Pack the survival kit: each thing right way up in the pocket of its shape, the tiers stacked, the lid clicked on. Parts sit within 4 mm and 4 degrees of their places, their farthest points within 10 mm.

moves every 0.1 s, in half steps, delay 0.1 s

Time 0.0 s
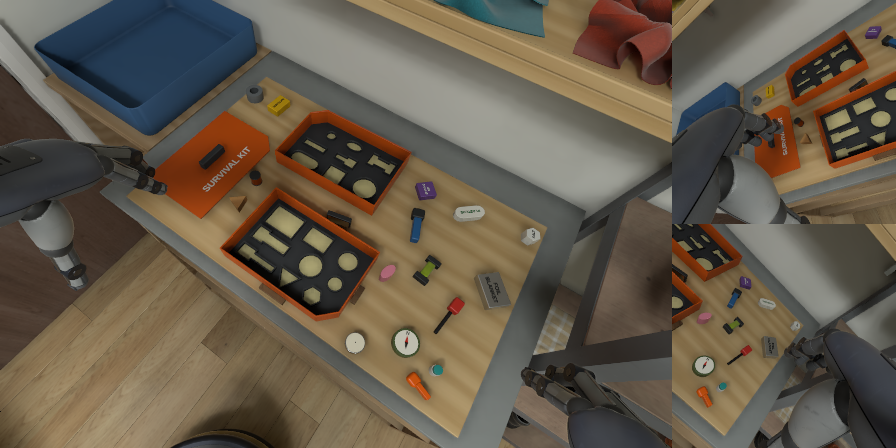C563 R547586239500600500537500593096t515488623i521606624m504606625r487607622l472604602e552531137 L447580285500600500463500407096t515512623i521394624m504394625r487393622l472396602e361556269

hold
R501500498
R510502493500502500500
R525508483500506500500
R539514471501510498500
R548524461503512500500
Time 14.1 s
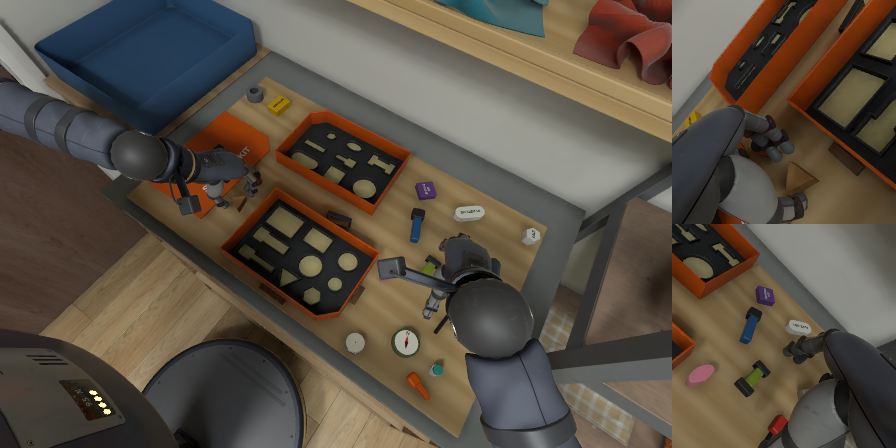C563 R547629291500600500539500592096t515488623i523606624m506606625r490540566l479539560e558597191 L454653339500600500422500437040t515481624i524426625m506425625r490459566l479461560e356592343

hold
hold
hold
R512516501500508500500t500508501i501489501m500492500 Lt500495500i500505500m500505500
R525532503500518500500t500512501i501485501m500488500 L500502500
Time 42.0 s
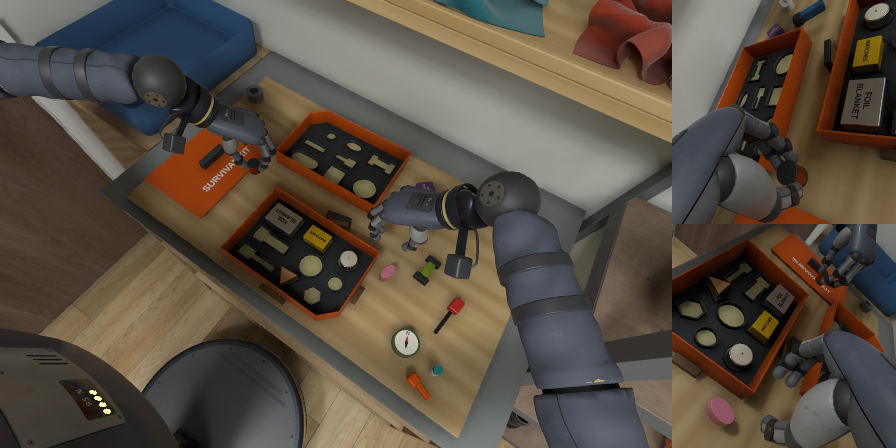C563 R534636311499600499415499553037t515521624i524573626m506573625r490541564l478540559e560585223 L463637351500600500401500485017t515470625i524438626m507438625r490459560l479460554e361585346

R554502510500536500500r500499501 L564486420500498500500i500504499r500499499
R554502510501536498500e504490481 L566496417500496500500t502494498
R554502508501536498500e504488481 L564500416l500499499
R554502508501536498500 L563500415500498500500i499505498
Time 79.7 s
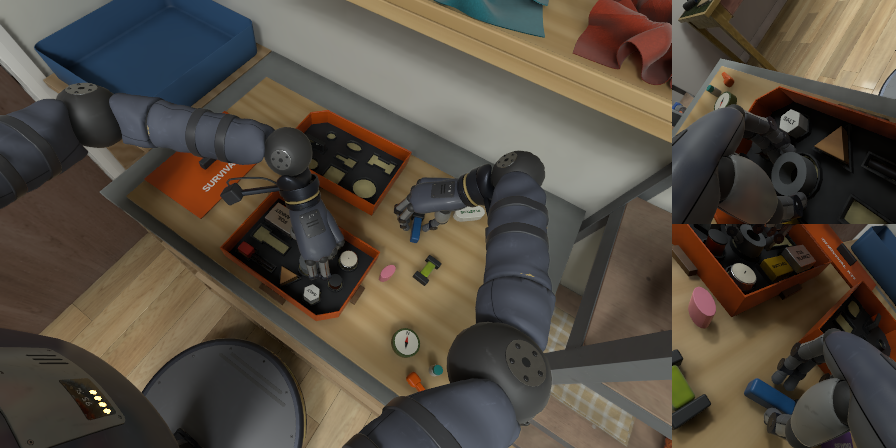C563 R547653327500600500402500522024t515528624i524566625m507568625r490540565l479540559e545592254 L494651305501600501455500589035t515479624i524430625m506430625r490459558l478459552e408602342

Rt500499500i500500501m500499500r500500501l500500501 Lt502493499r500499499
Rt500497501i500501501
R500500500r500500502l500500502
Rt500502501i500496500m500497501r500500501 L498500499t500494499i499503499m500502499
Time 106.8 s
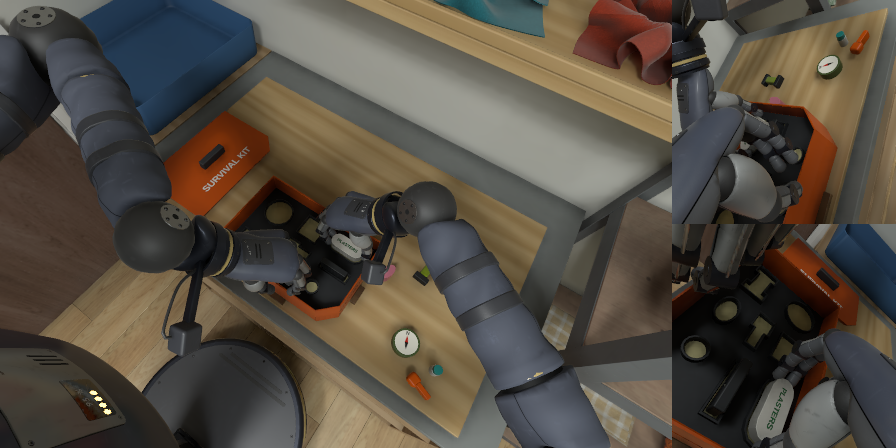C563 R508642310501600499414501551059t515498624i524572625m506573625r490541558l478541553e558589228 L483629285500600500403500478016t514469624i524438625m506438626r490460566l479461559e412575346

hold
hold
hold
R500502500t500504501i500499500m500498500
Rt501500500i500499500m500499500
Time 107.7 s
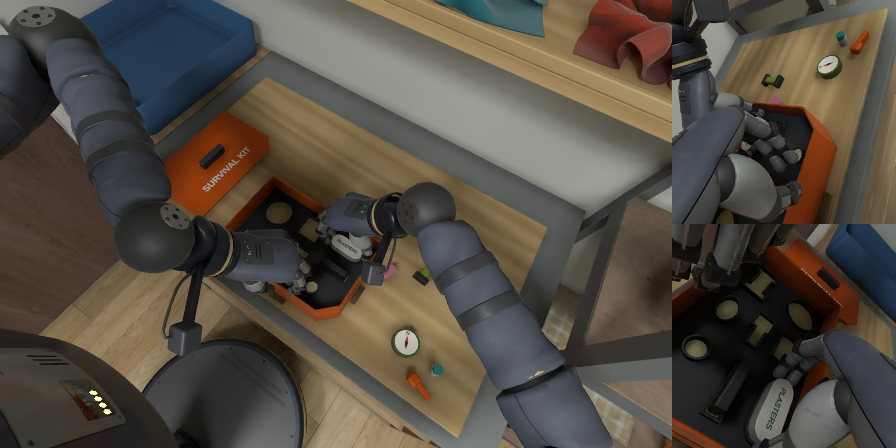C563 R508641311501600499414501551065t515495624i524575625m506576625r490541558l478541553e558588228 L483629285500600500403500478016t514469624i524438625m506438626r490460566l479461559e412575346

R498470499t500492499i500520500m500523500r500500503l500499504
R498464499t501492498i500518500r500500504
R500466500i500513500r500500504l500500503
R502472501t500494498i500506500l500500502
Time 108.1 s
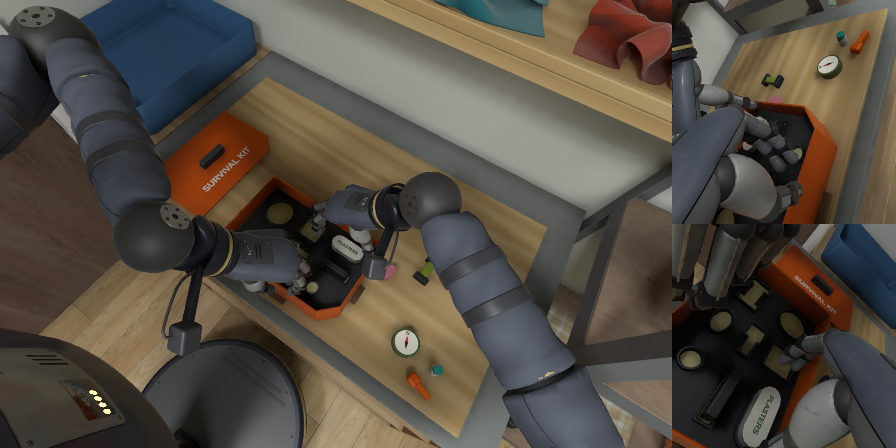C563 R508634310501600499414501551094t515488623i524596625m506598625r490541562l478540556e559585228 L483629285500600500403500478016t514469624i524438625m506438626r490460566l479461559e412575346

R500484500t500499500r500500502
R500494500t500503501r500500502l501500501
Rt500506502l501500501
Rt500507502
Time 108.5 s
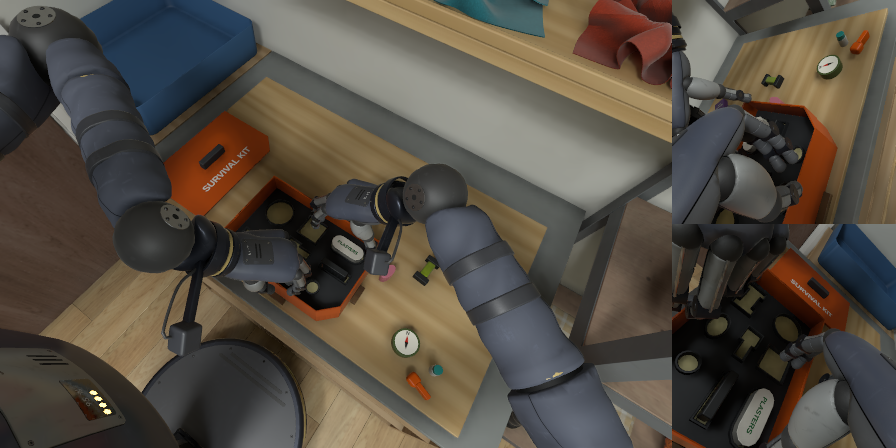C563 R508632311501600499414501551095t515489623i524599626m506599625r490541565l479540558e559584228 L483629285500600500403500478016t514469624i524438625m506438626r490460566l479461559e412575346

R501500498t500508501i500496500m500496500r500499501l500499501
R511494486500504500500t500514501i500489500m500488500r500499501l500499501
R523488469500510500500t500512500i500489500m500488500
R541486448500518500500t500511500i500489500m500488500
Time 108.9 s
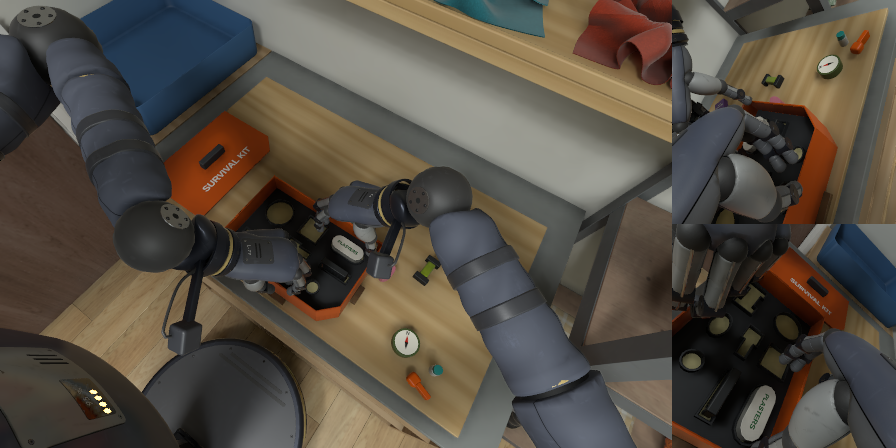C563 R511631307501600499416501554072t515503625i524589626m506589625r490540566l478539559e560584224 L483629285500600500403500478016t514469624i524438625m506438626r490460566l479461559e412575346

R555490432500524500500t500510500i500489500m500488500
R564494420500528500500t500511500i500489500m500488500
R566496417500528500500t500510500i500488500m500488500e499484383
R566500417500528500500t500509500i500488500m500489500e491480381
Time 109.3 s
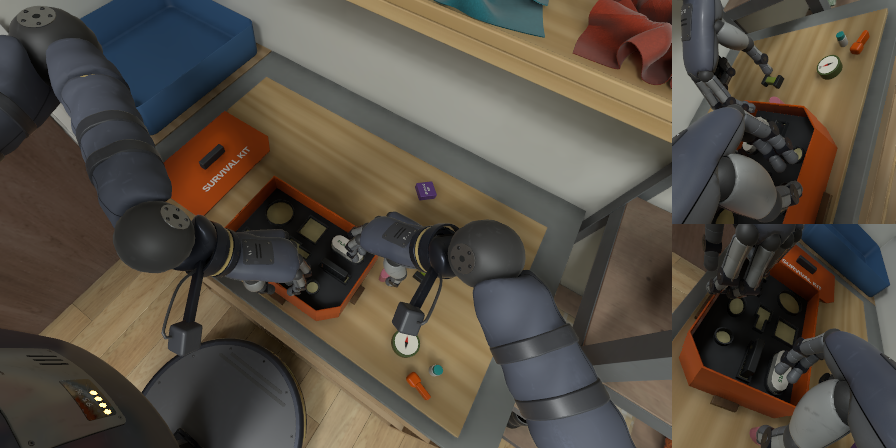C563 R524629291501600499428501570046t515515625i524576626m506575625r490540566l478539559e562581200 L483629285500600500403500478016t514469624i524438625m506438626r490460566l479461559e412575346

R565502419500528500500t500510500i500494500m500495500e481482387
R562504419499528502500t500506500
R560510422500526500500t500503499i500496499m500497499r500500499l501500499
R559518427500524500500t500503500i500498500m500498500r500500501l501500500
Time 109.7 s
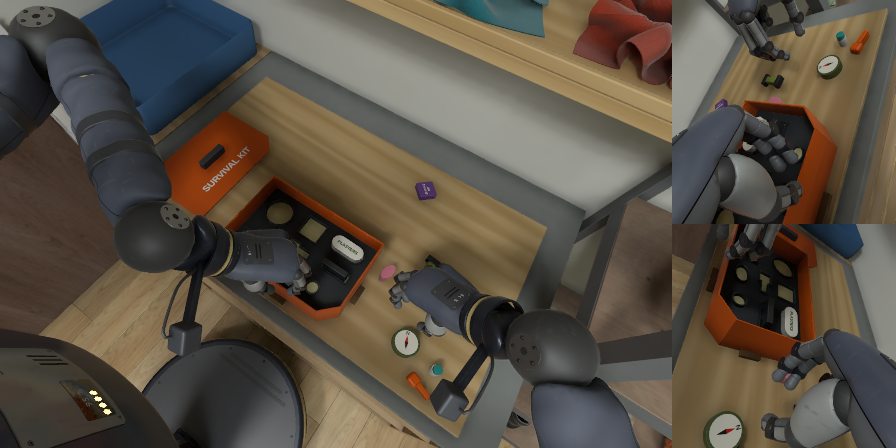C563 R538631273500600500445500583031t515523625i524569626m506569625r490540566l479539559e556577176 L483629285500600500403500478016t514469624i524438625m506438626r490460566l479461559e412575346

R555528432500524500500t500503500i500498500m500499500r500501500
R547542443500520500500t500507499i499497500m500498500r500500498l500501499
R535552456500514500500t500502500i500499500m500499500r500499500l500500501
R522550474500510500500i500501500r500500501l500500501
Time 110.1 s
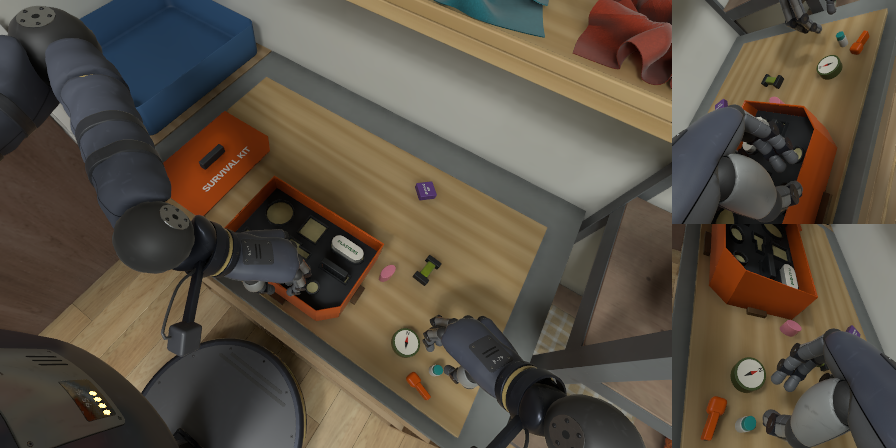C563 R549639260500600500458500591023t515528624i523565625m506566625r490540565l479539559e549575163 L483629285500600500403500478016t514469624i524438625m506438626r490460566l479461559e412575346

R510540490m500501500
R502522497
hold
hold
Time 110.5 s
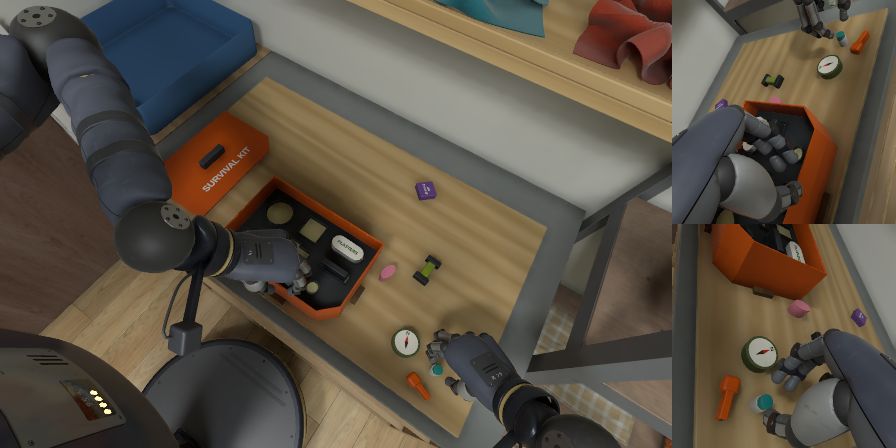C563 R550645258500600500460500592026t515527625i524567625m506567625r490540566l479539560e549575163 L483629285500600500403500478016t514469624i524438625m506438626r490460566l479461559e412575346

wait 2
R499510502
R496522502
R497528500
R500528500
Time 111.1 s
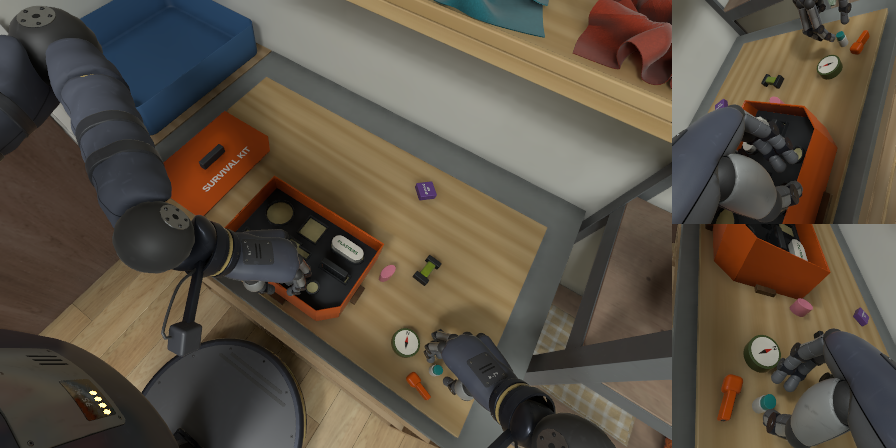C563 R550648259500600500460500592026t515527625i524567625m506567625r490540566l479539560e550575164 L483629285500600500403500478016t514469624i524438625m506438626r490460566l479461559e412575346

R500524500
R500520500
hold
hold
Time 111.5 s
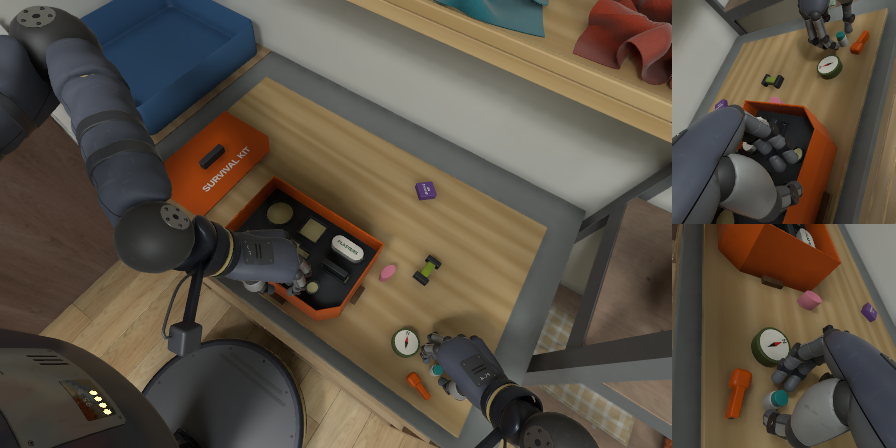C563 R550653258500600500460500592026t515527625i524567625m506567625r490540566l479539560e551576165 L483629285500600500403500478016t514469624i524438625m506438626r490460566l479461559e412575346

hold
R500500500t500506500i500495500m500496500 L507502515
R500502500 L513504532
Ri500494500m500496500 L519502551
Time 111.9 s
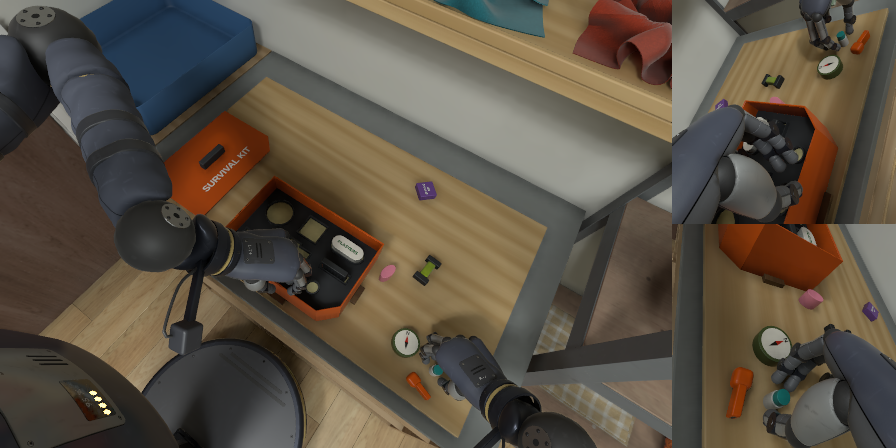C563 R550653258500600500460500592021t515529625i524565626m506566625r490540566l479539560e551576165 L484629287500600500403500478016t514469624i524438625m506438626r490460566l479461559e410576346

R499502502t500505500i500494500m500496500 L526500569
Rt500505500i500494500m500496500 L531496580
Ri500494500m500496500 L533494587e468492509
Rt500500499i500499499m500495500 L533494587e475492507
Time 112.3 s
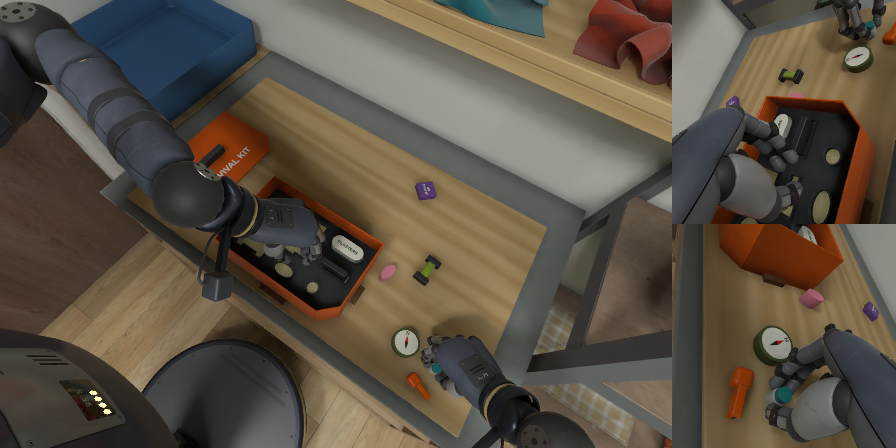C563 R550653259500600500460500592012t515533625i524559626m506561625r490540566l479539560e551576165 L490629303499600500403499478016t514469624i524438625m506438626r490460566l479461559e402575348

Rt500505499i499497499m500499500r500500499l500500499 L533494584e482494504
Rt501510497i499495498m500498498r500500497l500500497 L530496577501500498500e489498504
Rt501510498i499496499m500500499 L527500567e495500504
R500496500t501507498m500499499r500500497 L519504549e499502502
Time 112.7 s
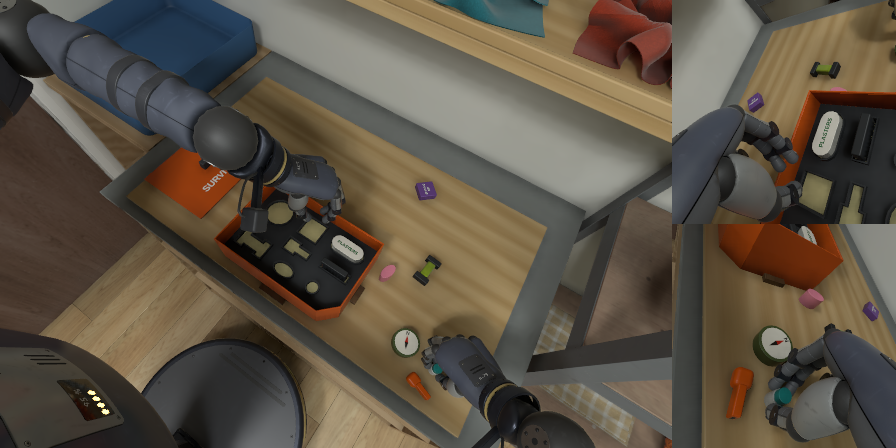C563 R550653259500600500460500592011t515534625i524559626m506560625r490540565l479539558e551576165 L497628321500600500402500478016t514469624i524438625m506438626r490460566l479461559e400574349

R500490500m500498499r500500497l501501498 L513504532e499502502
R500474500l501501498 L507502515
R495458504r500500497l501501498
R474446515498492499500t501507498r500501498l500500498 L498500499
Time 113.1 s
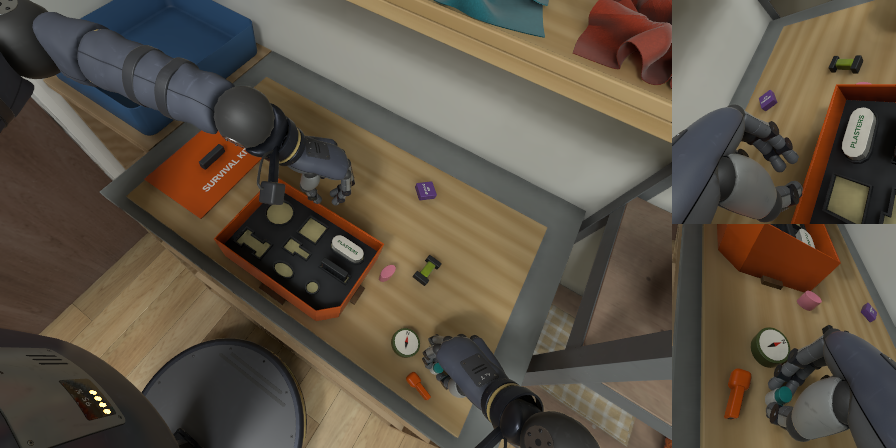C563 R550649259500600500460500592011t515534625i524559626m506561625r490540561l479540556e550575164 L500629327500600500402500478016t514469624i524438625m506438626r490460566l479461559e400574349

R453438527498486499500r500501498
R436444540500480500500i499495498l500500499
R424454546500476500500
R419464550499474502500m500497499r500501499l500501499
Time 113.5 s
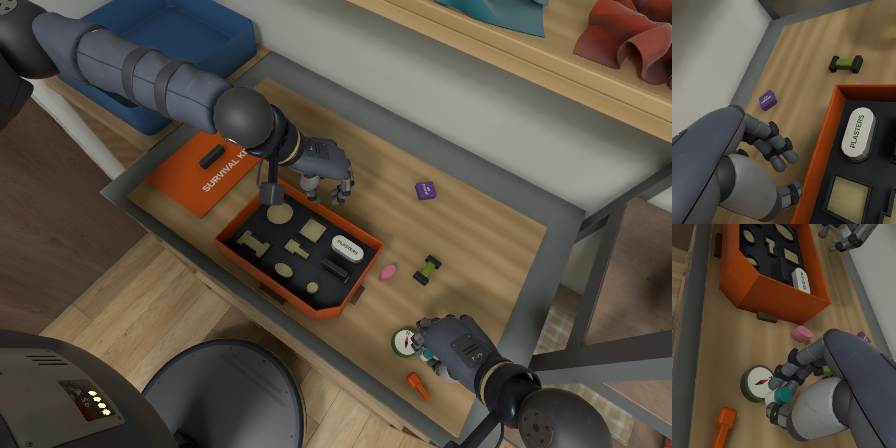C563 R538637265501600500449500586010t515534625i524559626m506561625r490541559l479540554e553577170 L500629327500600500402500478016t514469624i524438625m506438626r490460566l479461559e400575349

R416468550499474502500t501508498i499495499
R415470552502474501500e529508579
R416470550502476501500
R416472550500476500500r499500499
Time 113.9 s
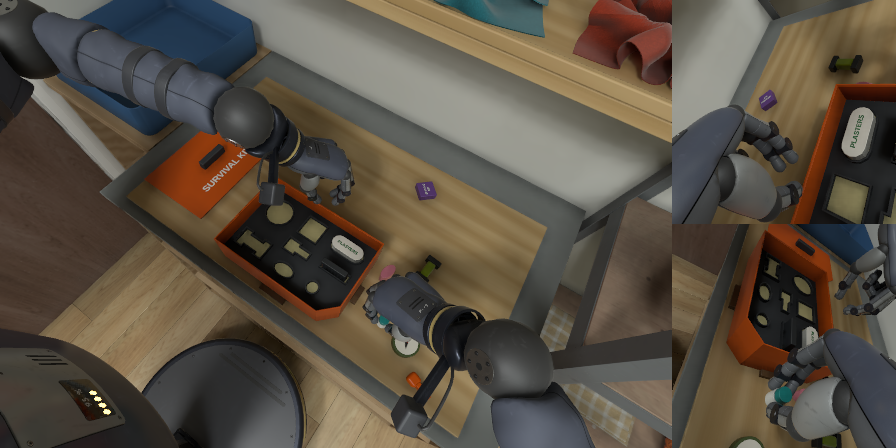C563 R520630277500600500433500574010t515534625i524559626m506561625r490542559l478541553e560579187 L500629327500600500402500478016t514469624i524438625m506438626r490460566l479461559e400575349

R416476550500474500500l500500499
R420486548500474500500
R428502544502478501500e504504590
R447528531502484501500
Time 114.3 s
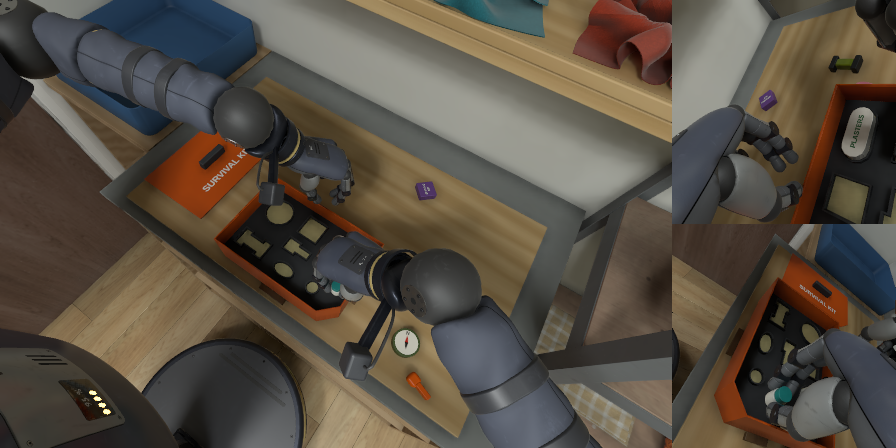C563 R502626287501600500420501560010t515534625i524559626m506561625r490542558l478541552e562581209 L500629327500600500402500478016t514469624i524438625m506438626r490460566l479461559e400575349

R467548518500490500500
R485550507
R497540500
R500520500
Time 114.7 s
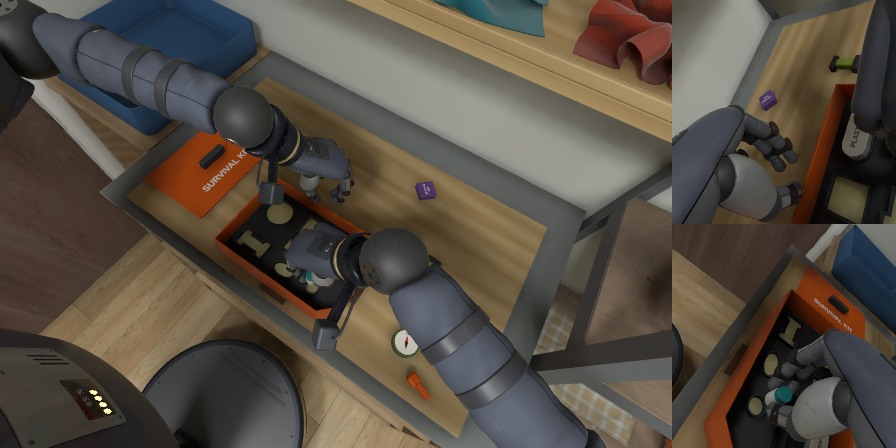C563 R495635291501600499416501555010t515534625i524559626m506561625r490542558l478541552e561585215 L500629327500600500402500478016t514469624i524438625m506438626r490460566l479461559e400575349

R500506500
hold
hold
R502508497498500503500
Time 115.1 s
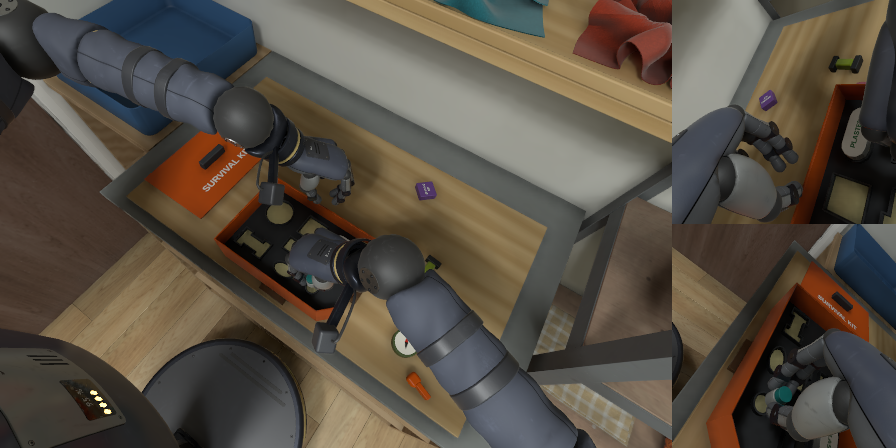C563 R495637291501600500416501555010t515534625i524559626m506561625r490542558l478541552e561586215 L500629327500600500402500478016t514469624i524438625m506438626r490460566l479461559e400575349

R502516494495500506500
R502516494
R501514498
R500512500
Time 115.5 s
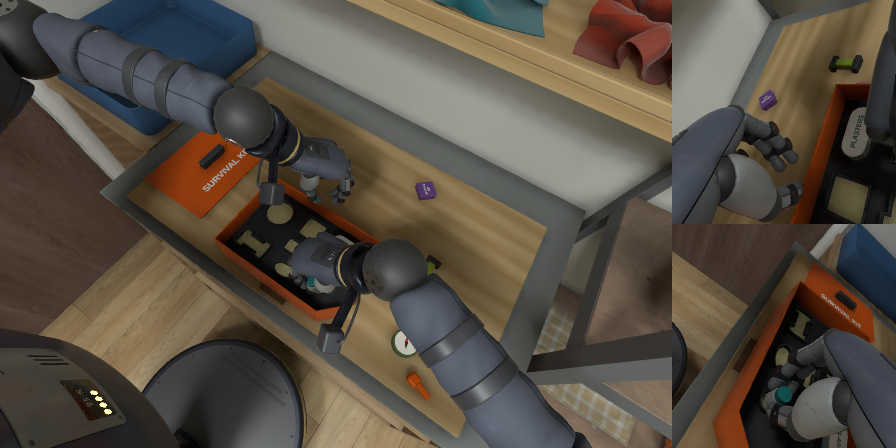C563 R496640290498600498416499555010t515534625i524559626m506561625r490542558l478541552e561587214 L500629327500600500402500478016t514469624i524438625m506438626r490460566l479461559e400575349

R500508500
R500504500
hold
hold
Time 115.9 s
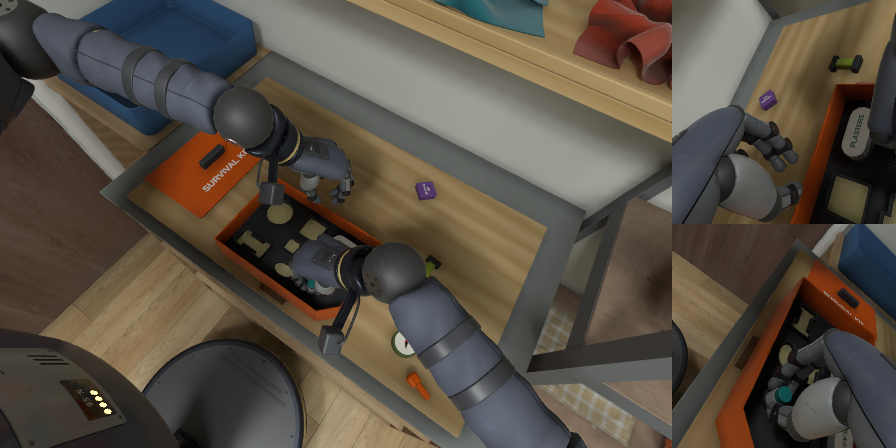C563 R496642290498600498416499555010t515534625i524559626m506561625r490542558l478541552e561588214 L500629327500600500402500478016t514469624i524438625m506438626r490460566l479461559e400575349

Rt502506498i499496498m500498499 L490502510
R500500500t501502500i500499500m500499500 L479506525
Rt500499500i500501500m500501500 L463504540
R498498499t500498500i500502500m500502500 L452498552
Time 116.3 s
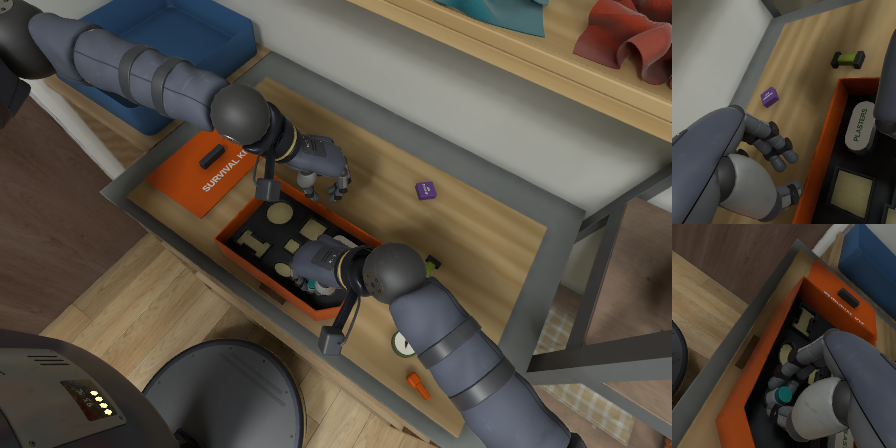C563 R496642290498600498416499555012t515534625i524560626m506561625r490542558l478541552e561588214 L497630330500600500402500478016t514469624i524438625m506438626r490460566l479461559e394575350

R498490499t500497500i500503500m500504500 L445494561e434492506
R500482500t500496500i500504500m500505500 L441492566e430492503
R500466500i500505500m500503500r500500501l500500501 L445494561e437496501
R502450504i499503500m500499500r500499504l500500503 L452498554e447500498
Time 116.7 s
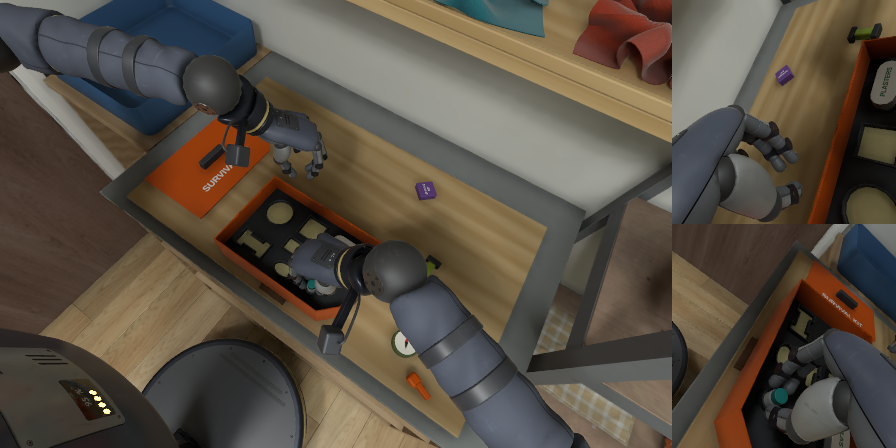C563 R496639290498600498416499555019t515530625i524563626m506565625r490542558l478541552e561586213 L485628344500600500403500478016t514469624i524438625m506438626r490460566l479461559e380574350

R517444517498506499500i499501499m500499500 L466500539e464502498
R536452536498514499500m500499500r500500504l501498505 L477504525e478502499
R556470556500522500500r500501503l501498503 L489504512
R568490570500526500500r500500502l501499503
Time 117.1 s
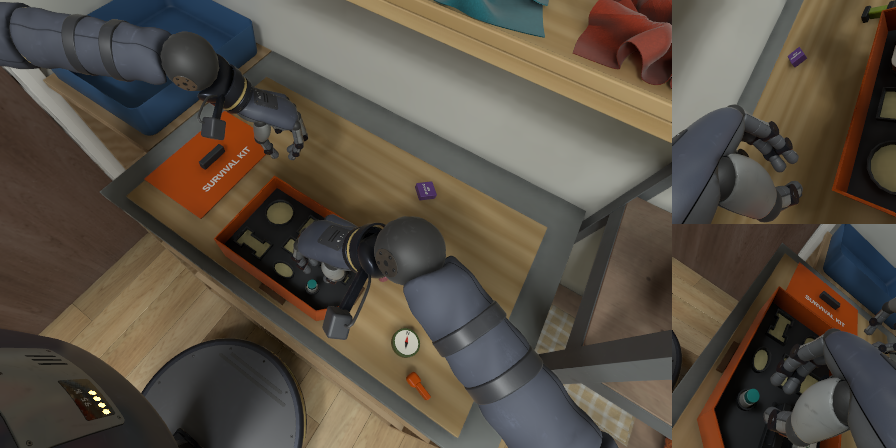C563 R501628296498600497421500561021t515529625i523565625m506564625r490541562l478540557e561582216 L477629352500600500403500478016t514469624i524438625m506438626r490460566l479461559e374575350

R573500573501528498500r500500502
R573502573501528498500l500500502e496496529
R573500573501528498500e496494529 L500500500
R571500575502528497500r500499501e494494535
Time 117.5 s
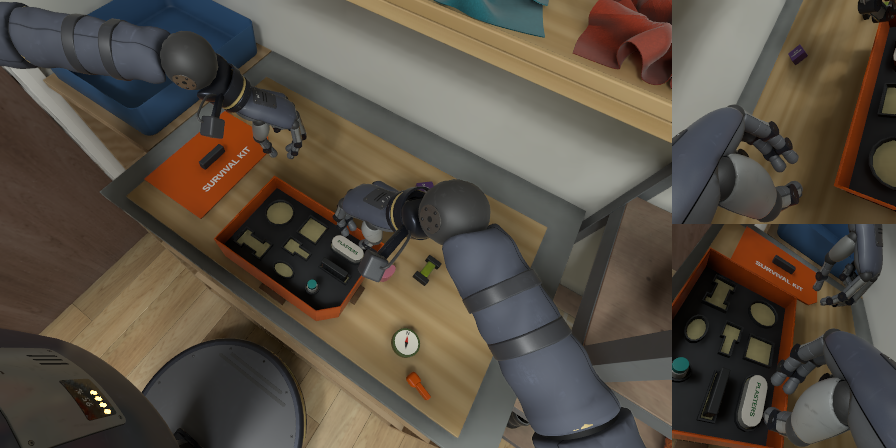C563 R517628312498600498435500576021t515529625i523565625m506564625r490541565l478539559e560582222 L478629352500600500402500478016t514469624i524438625m506438626r490460566l479461559e374575350

R571500575502528497500l501500500e492498538
R573500573501530498500r500499501e489500542
R573500573501530498500e487494548
R571500575502528497500
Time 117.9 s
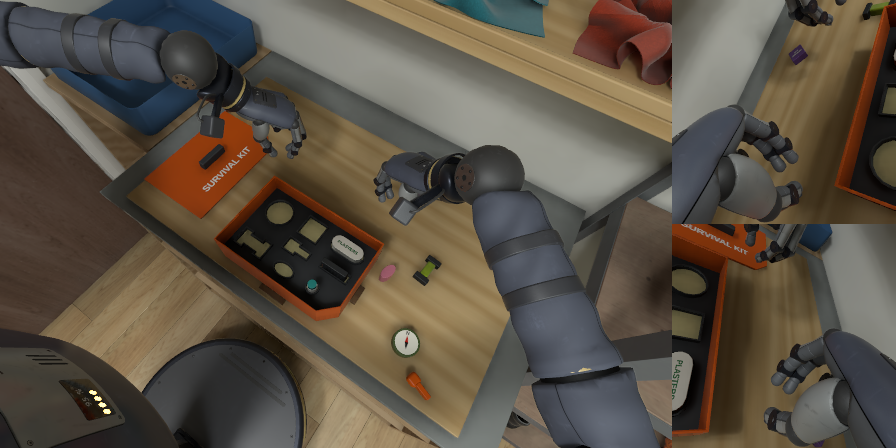C563 R533628329498600499454500589021t515529625i523565625m506564625r490540566l479539560e558581232 L478629352500600500402500478016t514469624i524438625m506438626r490460566l479461559e374575350

R571500575502528497500
R570506574501528498500
R563526563501524498500
R549548551502520497500
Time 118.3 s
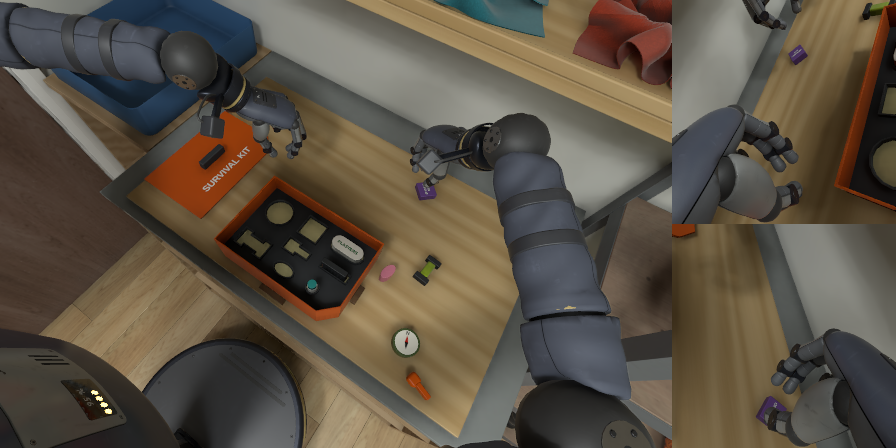C563 R549629345499600499473500596021t515529625i523565625m506564625r490540566l479539559e552582245 L478629352500600500402500478016t514469624i524438625m506438626r490460566l479461559e374575350

R532564534502514497500e479520532
R515570516500506497500
R506560505
R502544501
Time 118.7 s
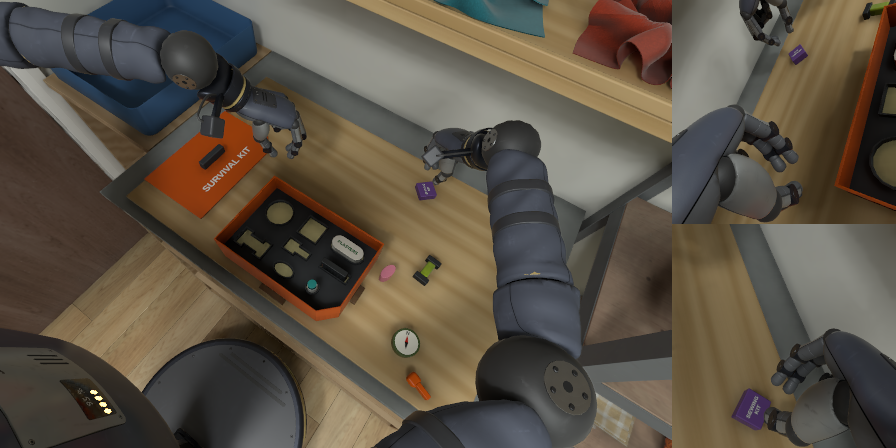C563 R555642351500600499482501598021t515529625i523565625m506564625r490540566l479539559e548588251 L478629352500600500402500478016t514469624i524438625m506438626r490460566l479461559e374575350

R500522500
hold
hold
hold
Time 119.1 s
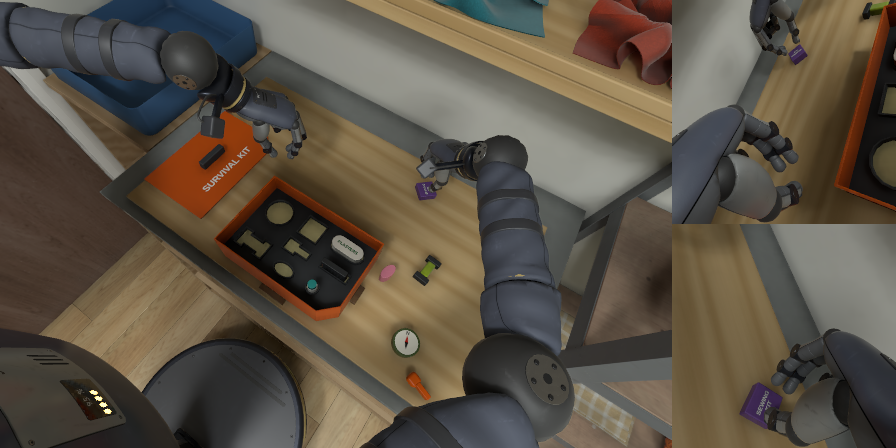C563 R555647351500600499481501598021t515529625i523565625m506564625r490540566l479539559e548589251 L478629352500600500402500478016t514469624i524438625m506438626r490460566l479461559e374575350

R501514498502500501500t500492499i500508500m500508500
R501528498t500488499i500512500m500513500
R500532500
R499528502
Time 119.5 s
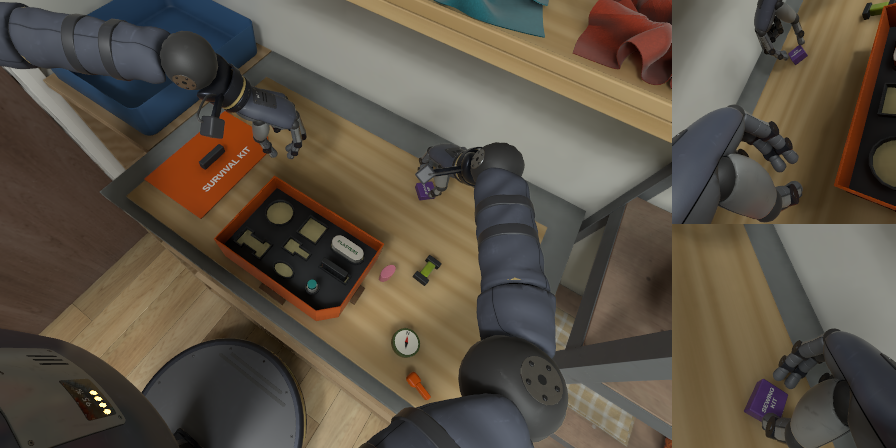C563 R555651351499600500482500598041t515519624i523575625m506575625r490540566l479539559e547592251 L478629352500600500402500478016t514469624i524438625m506438626r490460566l479461559e374575350

R498516499501500498500
hold
hold
hold
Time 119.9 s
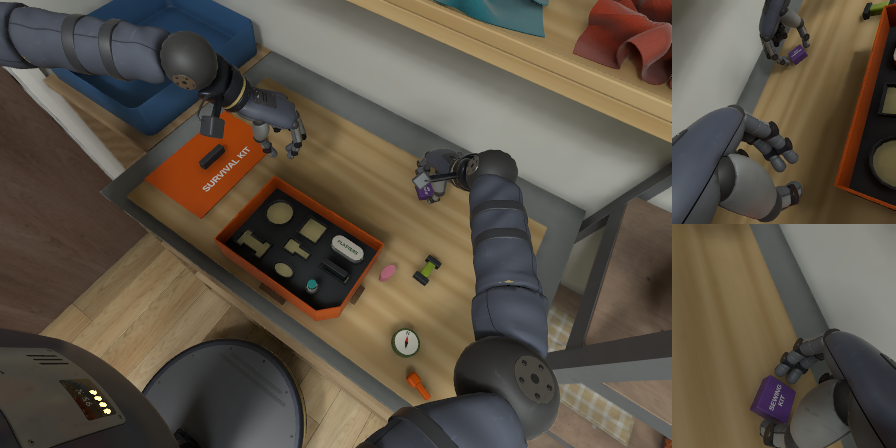C563 R555653351500600501482500598045t515517624i523577625m506577625r490540566l479539559e547593251 L478629352500600500402500478016t514469624i524438625m506438626r490460566l479461559e374575350

R499500502t500504500i500496500m500496500
R499502502t500505500m500495500
Ri500496500m500495500
R500502500t500503500i500496500m500495500
Rt500503500i500496500m500495500
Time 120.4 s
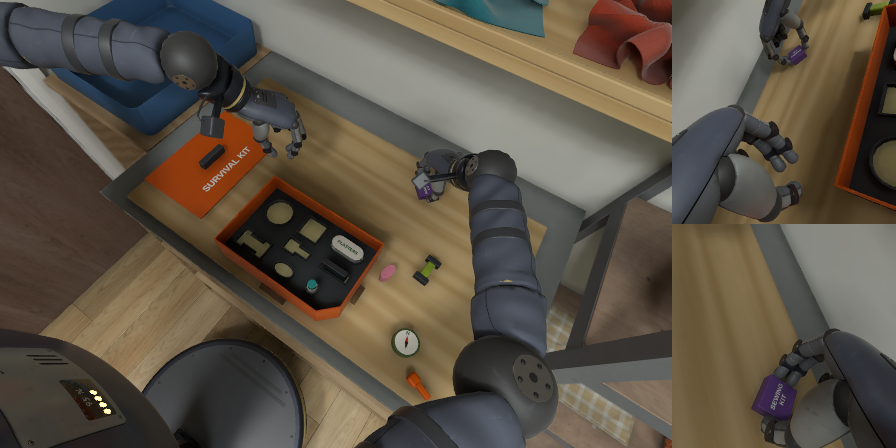C563 R555654351500600500482500598037t515521624i523573625m506573625r490540566l479539559e547593251 L478629352500600500402500478016t514469624i524438625m506438626r490460566l479461559e374575350

Rt500498500i500496500m501500500
R501496498t500503500i500499500m500499499
R501490498t501507499i500499500m500498499r500500497l500500498
R500476500
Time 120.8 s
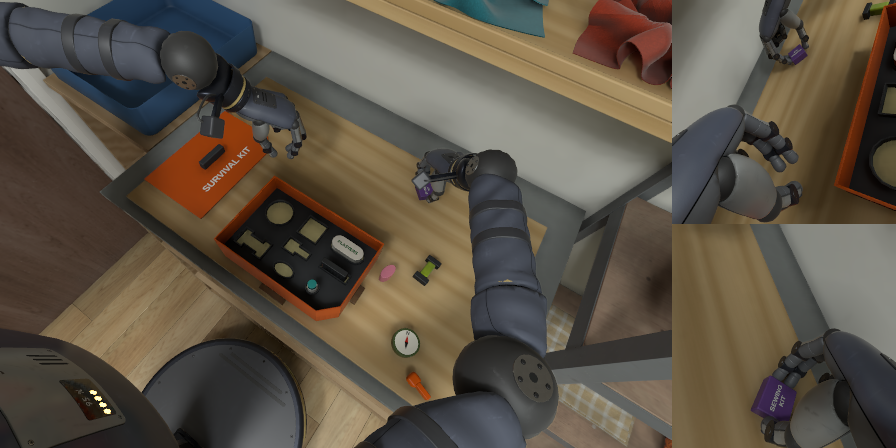C563 R555653351500600500482500598035t515521624i524571625m506571625r490540565l479539559e547593251 L478629352500600500402500478016t514469624i524438625m506438626r490460566l479461559e374575350

R494460498500498500500t501508499i500497499m500496499r500500497l501500497
R482440491500494500500t500507499r500500497
R467428483500488500500l501501498e521462478
R447436471499480502500r500500497l500500498e522466467
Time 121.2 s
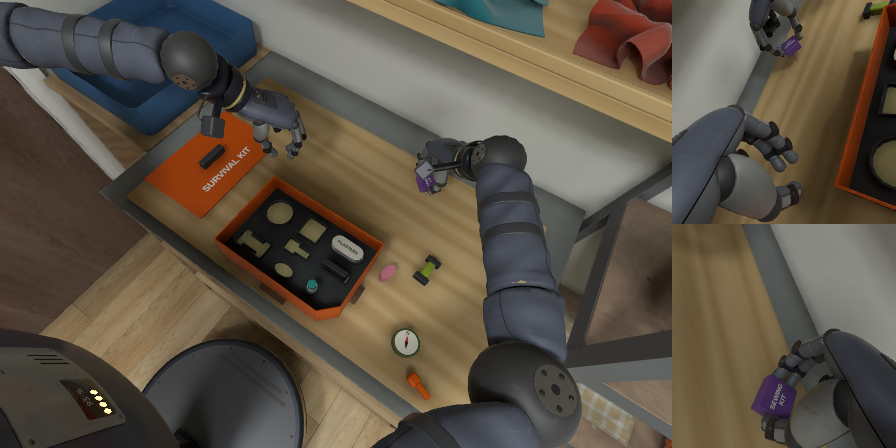C563 R551641349500600501477499597034t515522624i524571625m507571625r490540562l479539556e550587248 L478629352500600500402500478016t514469624i524438625m506438626r490460566l479461559e374575350

R431450462499474502500e521476468
R421466459500470500500r500501497l500500498
R415476457500468500500
R413480456499468502500
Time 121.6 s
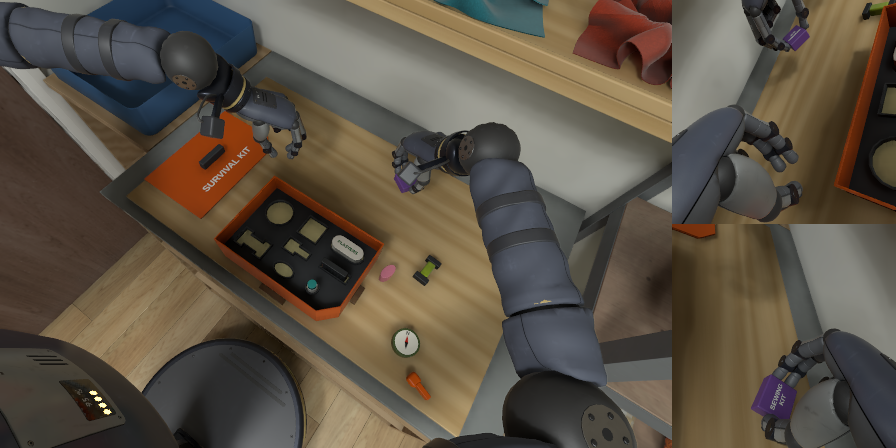C563 R534633340501600501456499590034t515522624i524571625m507571625r490541559l479540554e554584241 L478629352500600500402500478016t514469624i524438625m506438626r490460566l479461559e374575350

R413480456499468502500r500501499l500501499
R413480456499468502500e506492489
R413482456499468502500e502492497
R416484456500468500500e501496498
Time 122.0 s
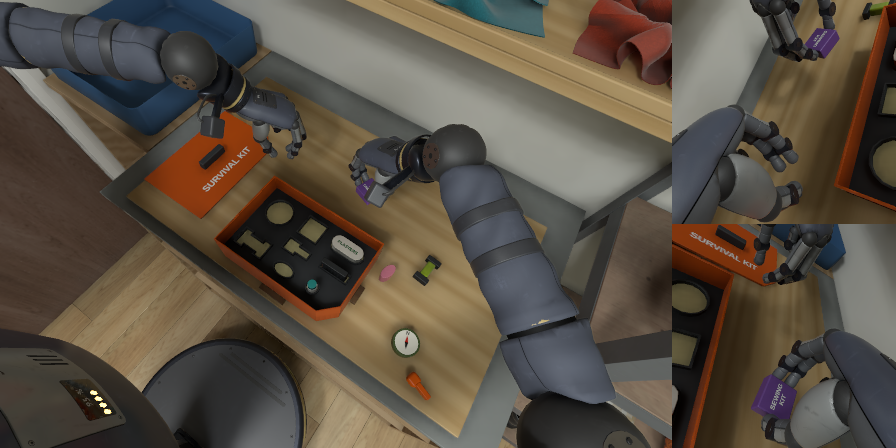C563 R515628331500600500436500577034t515522624i524571625m507571625r490542558l478541553e556582238 L478629352500600500402500478016t514469624i524438625m506438626r490460566l479461559e374575350

R418486457500468500500e498496506
R421492459499470502500
R426504463499472502500
R446530472499480502500
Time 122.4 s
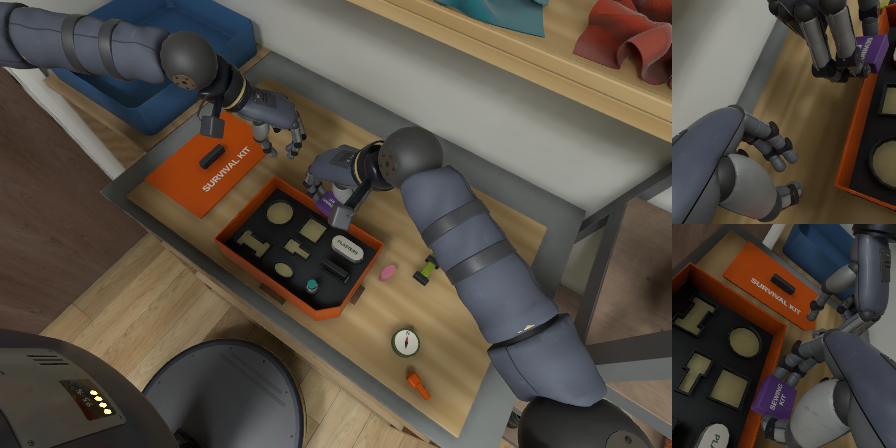C563 R498627321500600501420500560034t515522624i524571625m507571625r490542558l478541553e555583239 L478629352500600500402500478016t514469624i524438625m506438626r490460566l479461559e374575350

R469550485499488502500
R488548493
R498536499
R502518501500500500500
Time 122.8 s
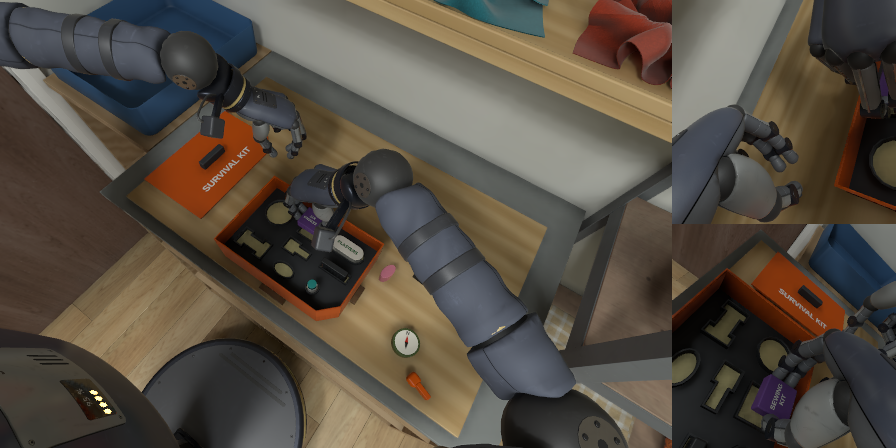C563 R494636319500600500417500555034t515522624i524571625m507571625r490542558l478541553e554588239 L478629352500600500402500478016t514469624i524438625m506438626r490460566l479461559e374575350

R500506500
hold
hold
R501506498
R502514497498500499500
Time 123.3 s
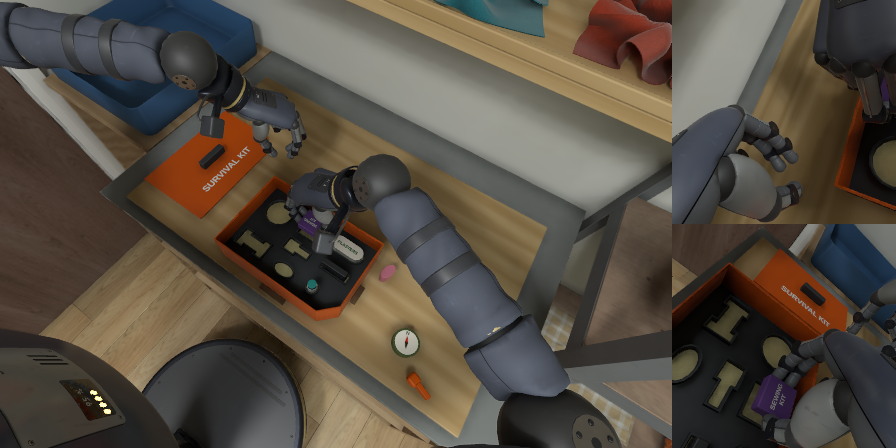C563 R494637319500600500416500555034t515522624i524571625m507571625r490542558l478541553e554589239 L478629352500600500402500478016t514469624i524438625m506438626r490460566l479461559e374575350

R502516497
R500514500
R500512500
R500510500e500498500
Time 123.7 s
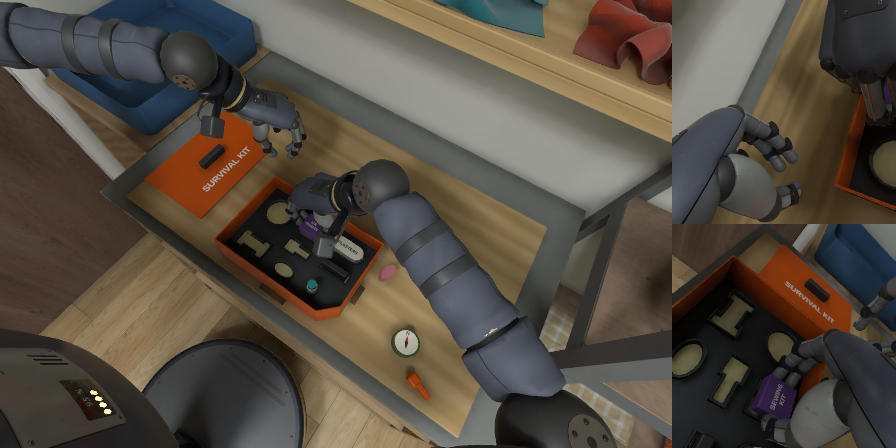C563 R494641319500600499416501555034t515522624i524571625m507571625r490542558l478541553e554590239 L478629352500600500402500478016t514469624i524438625m506438626r490460566l479461559e374575350

hold
hold
hold
hold
Rt500503500i500498500m500498500
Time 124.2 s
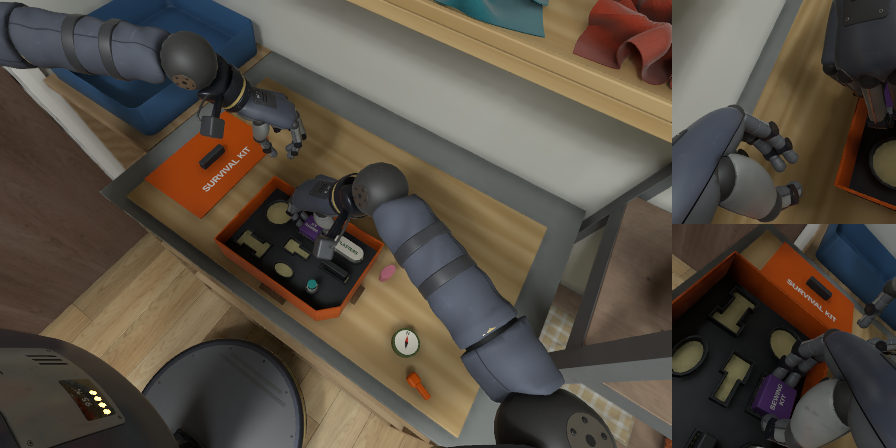C563 R494642319500600499416501555034t515522624i524571625m507571625r490542558l478541553e554590239 L478629352500600500402500478016t514469624i524438625m506438626r490460566l479461559e374575350

R498502499t501500500i500499500m500499500
R498500499t500499500i500502500m500502500
R500498500t500498500i500503500m500503500
R500490500
